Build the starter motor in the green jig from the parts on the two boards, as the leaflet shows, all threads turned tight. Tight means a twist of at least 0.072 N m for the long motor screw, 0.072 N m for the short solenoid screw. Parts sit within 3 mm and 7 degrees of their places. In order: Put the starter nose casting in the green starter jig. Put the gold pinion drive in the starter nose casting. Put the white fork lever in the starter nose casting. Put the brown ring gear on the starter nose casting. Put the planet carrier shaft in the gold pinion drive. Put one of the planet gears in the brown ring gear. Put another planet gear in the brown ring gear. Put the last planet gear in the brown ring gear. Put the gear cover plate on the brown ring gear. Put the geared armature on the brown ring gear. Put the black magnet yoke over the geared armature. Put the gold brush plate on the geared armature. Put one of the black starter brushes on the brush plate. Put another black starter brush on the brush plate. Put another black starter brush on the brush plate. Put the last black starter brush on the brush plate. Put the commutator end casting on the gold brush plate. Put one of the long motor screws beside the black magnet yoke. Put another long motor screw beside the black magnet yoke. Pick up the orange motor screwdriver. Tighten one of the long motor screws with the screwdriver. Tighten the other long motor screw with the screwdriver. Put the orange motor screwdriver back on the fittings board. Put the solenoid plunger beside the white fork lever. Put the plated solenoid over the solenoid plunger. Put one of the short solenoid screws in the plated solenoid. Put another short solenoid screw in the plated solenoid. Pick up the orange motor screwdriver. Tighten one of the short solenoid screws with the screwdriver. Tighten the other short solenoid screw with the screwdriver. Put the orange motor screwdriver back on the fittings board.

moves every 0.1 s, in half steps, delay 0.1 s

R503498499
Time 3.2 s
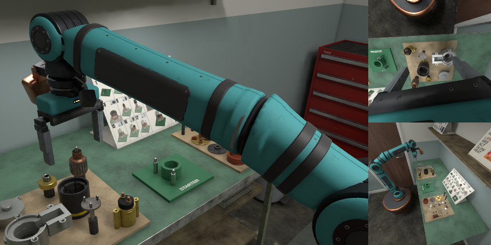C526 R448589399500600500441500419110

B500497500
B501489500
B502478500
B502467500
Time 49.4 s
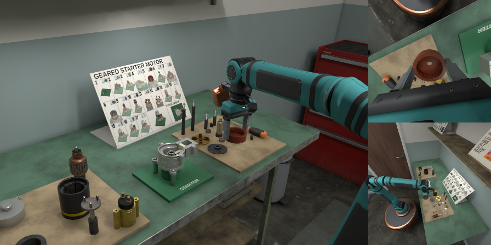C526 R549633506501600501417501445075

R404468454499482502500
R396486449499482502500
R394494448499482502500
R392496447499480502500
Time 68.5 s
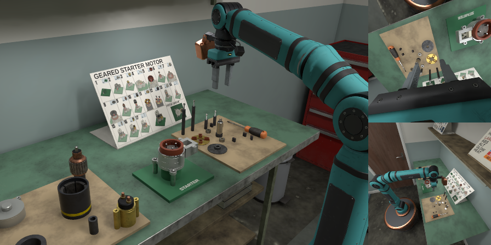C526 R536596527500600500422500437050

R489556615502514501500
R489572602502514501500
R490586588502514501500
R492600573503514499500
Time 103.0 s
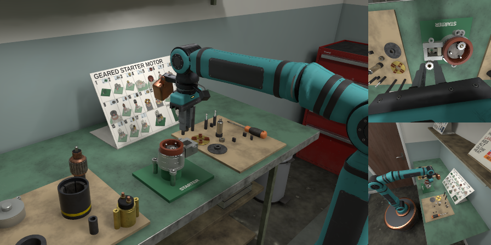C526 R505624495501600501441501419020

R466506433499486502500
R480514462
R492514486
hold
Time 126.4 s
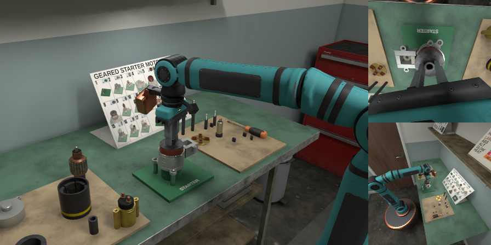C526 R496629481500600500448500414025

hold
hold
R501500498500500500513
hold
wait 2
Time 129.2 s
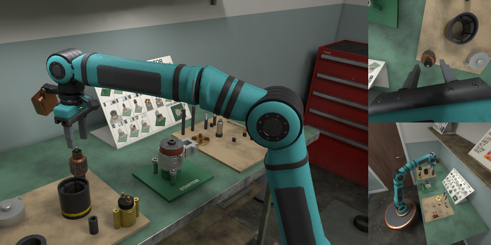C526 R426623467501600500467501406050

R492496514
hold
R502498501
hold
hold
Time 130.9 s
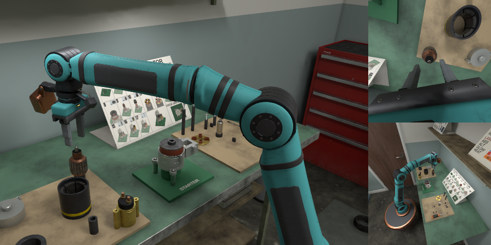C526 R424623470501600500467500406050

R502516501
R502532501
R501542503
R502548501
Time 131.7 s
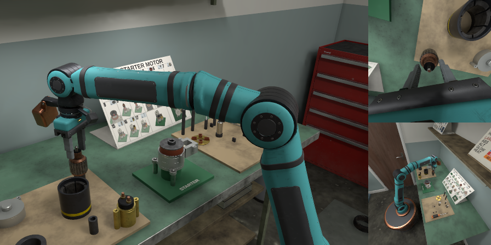C526 R424635470500600500467500406047

R502502501
hold
R502496501501500503469
hold
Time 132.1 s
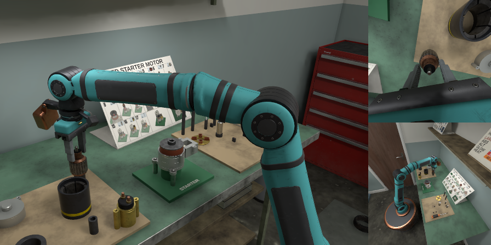C526 R424637470500600500467500406047

hold
hold
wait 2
R503486499
R503472499
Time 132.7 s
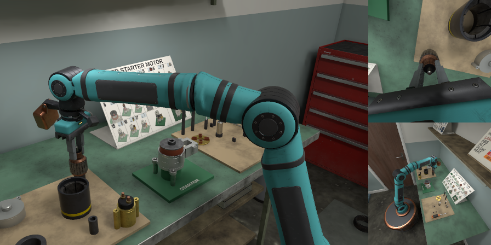C526 R424637470499600500467500406027

R503454499
R504440500500500500500
R508436502
R516440504
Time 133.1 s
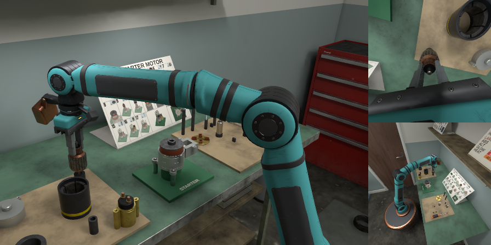C526 R424631470499600500467500406027

R542442507500502500500
R569444511500504500500
R597444515500506500500
R608448516500508500500
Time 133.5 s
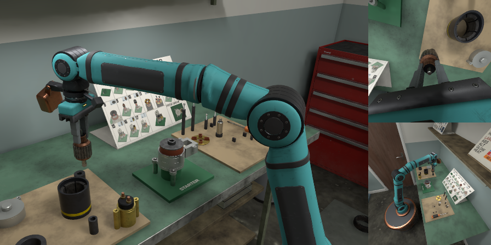C526 R430622471500600500466500406027

R614450517500508500500
R616452518500506500500
R616452518500506500500
R616452518500508500500
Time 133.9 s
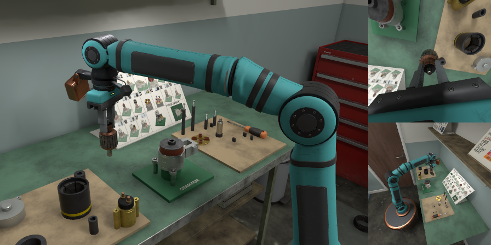C526 R450614474500600500462500408027

R616452518500510500500
R617452517500510500500
R617452517500510500500
R614452517502512501500
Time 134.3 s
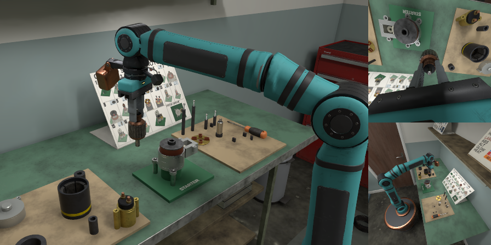C526 R472606478500600499456499410027

R605462517500512500500
R591472514500510500500
R563490510500506500500
R536500506501504498500
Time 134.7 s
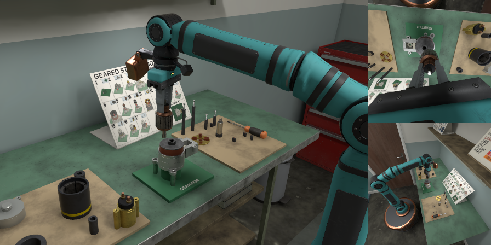C526 R491600481499600499450499413027

R515504502
hold
hold
hold
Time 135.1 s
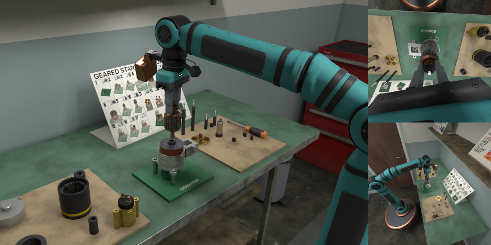C526 R496602482500600500448500414027

hold
hold
hold
R501492498
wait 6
R501492498
R501494498
R499498497500502500500
R499504497
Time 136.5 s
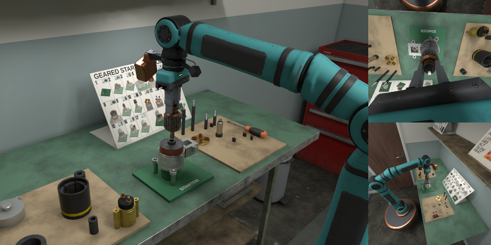C526 R496601481500600500448500414027

R499506497
R501508498
R503506499
R504504497
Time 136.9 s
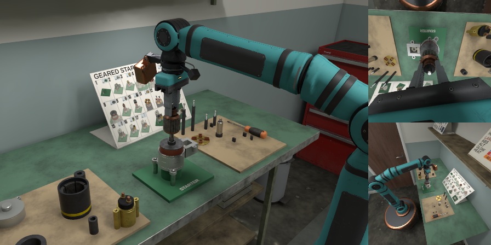C526 R495604481500600500448500415027

hold
hold
hold
hold
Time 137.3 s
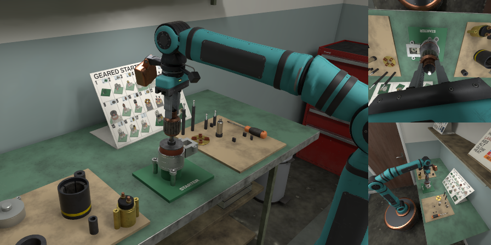C526 R495605481500600500448500415027

R501502498
R501510498
R501516498
R503516499
R503514499
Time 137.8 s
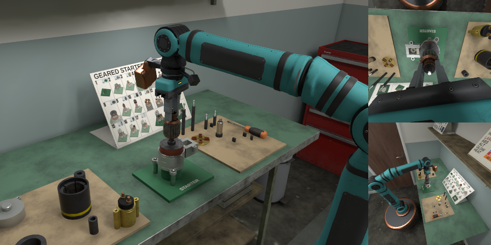C526 R495608481500600500448500415027

R503512499
hold
R501494498
hold
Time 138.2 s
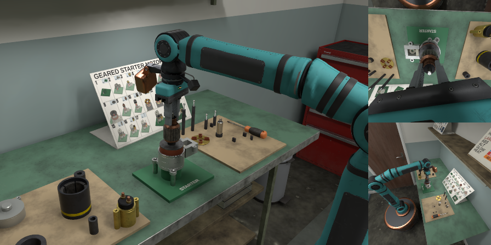C526 R495611481500600500448500415027

hold
R503498499500500500512
hold
hold
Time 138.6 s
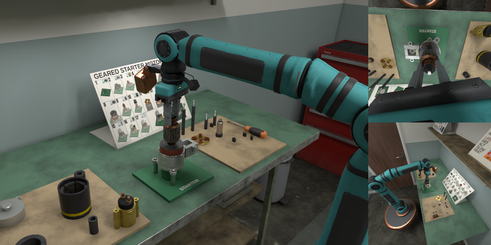C526 R495611481500600500448500415039

R500500500
hold
hold
hold
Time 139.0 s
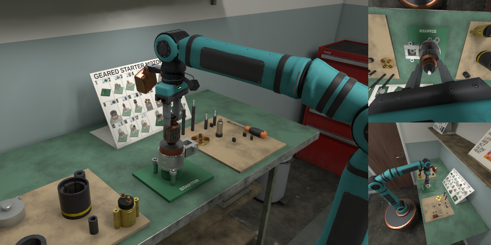C526 R495611481500600500448500415039

R501486498
R501468498
R501442498
R500422496502498501500
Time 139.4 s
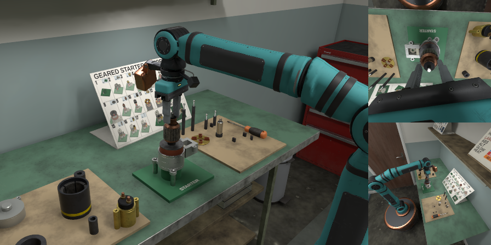C526 R495608481500600500448500415039

R486426488502492501500
R469446474500488500500
R443484459498486499500
R424516447500484500500
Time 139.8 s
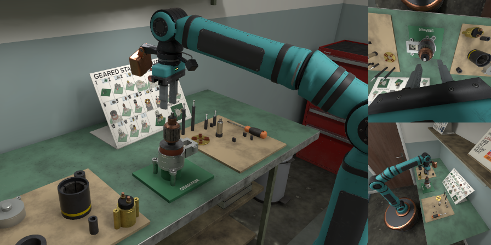C526 R491596478500600500452500412039

R413542438500484500500
R411554434499484502540
R411560434499486502540
R410560436499488502540
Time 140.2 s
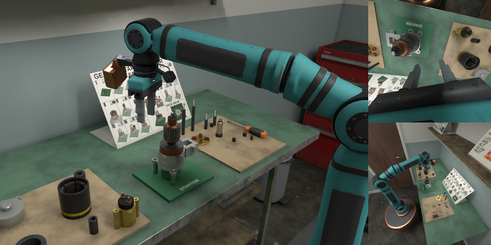C526 R475604467500600500461500408058

R411560434499488502531
R410560436499488502500
R410560436499486502500
R410560436500486500500
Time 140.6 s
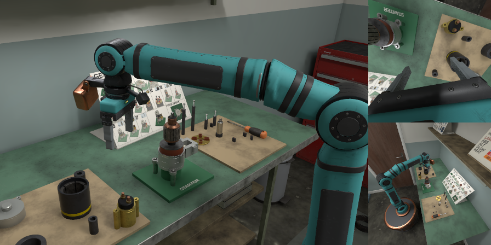C526 R458615455500600500469500405100

R410562436500486500500
R411560437499486502500
R417556440499488502500
R424550447499488502500
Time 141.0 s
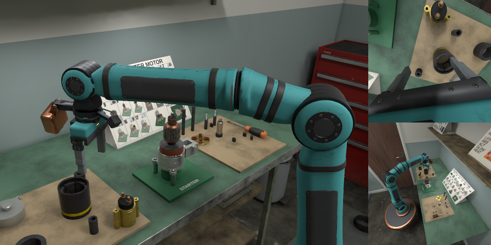C526 R441627443500600501478501402100

R444536460499492502500
R464524473499494502500
R484510487
hold
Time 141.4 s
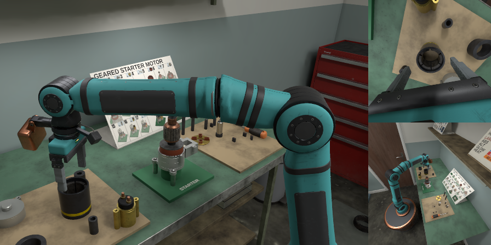C526 R431633436500600501483501401100

hold
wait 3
R503496502
hold
R503496502
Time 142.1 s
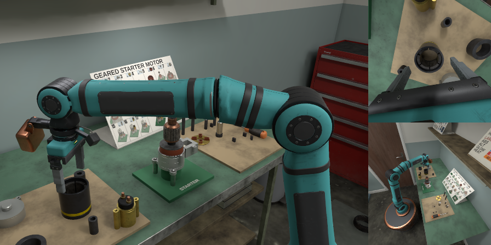C526 R430634436500600500483500401100

hold
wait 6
R504508500
R504522500498500499500
R504540500
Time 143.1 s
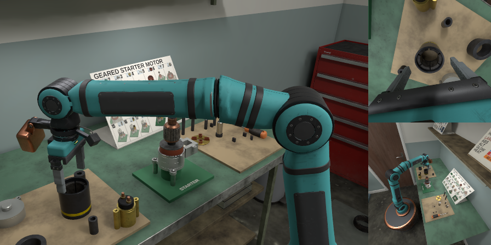C526 R430635436500600500483500401100

R503548499
R504542500
R504530500
hold
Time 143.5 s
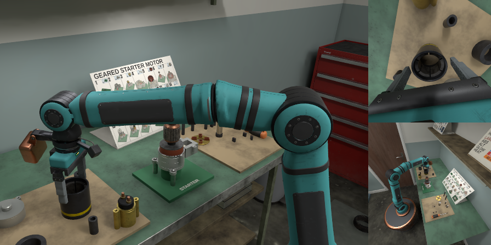C526 R431643436500600500483500401100

R503504499
hold
R502498501500500500470
hold
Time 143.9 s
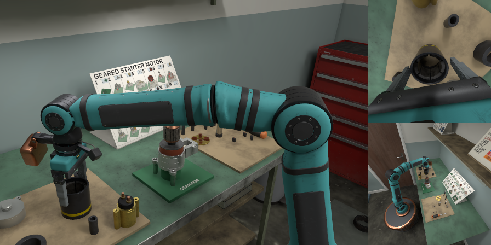C526 R431645436500600500483500401100

hold
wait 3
R502484501
R503468502
R512438507500504500500
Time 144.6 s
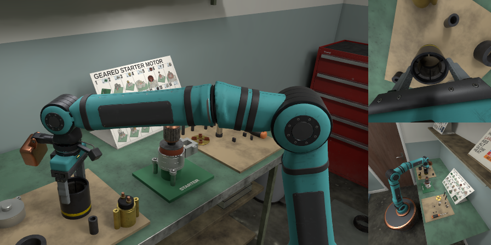C526 R430645436500600500483500401081

R526414515499506502500
R543394526501508503500
R558394539502510501500
R571402549500510500500
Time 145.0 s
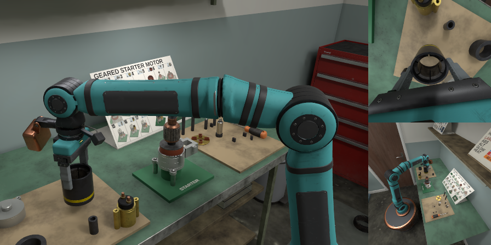C526 R434632438500600499480499402081

R577412554500510500500
R581418556500510500500
R584418555500510500500
R585418556500508500500
